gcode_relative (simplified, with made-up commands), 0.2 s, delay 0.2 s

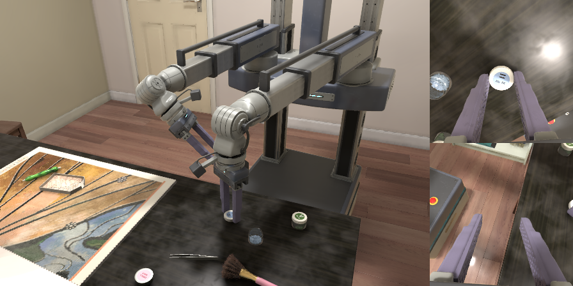R 610 -65 728, -20 64 -74, 95 30 0, 50. L 739 52 666, 0 0 -100, -44 -90 0, 33. Camera 1317 359 1227, -75 -44 -49, -49 87 -4

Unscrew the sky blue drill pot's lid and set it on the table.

T2 G91 G1 X0.0 Y0.0 Z0.0 A0.0 B0.0 C0.0 S0.0
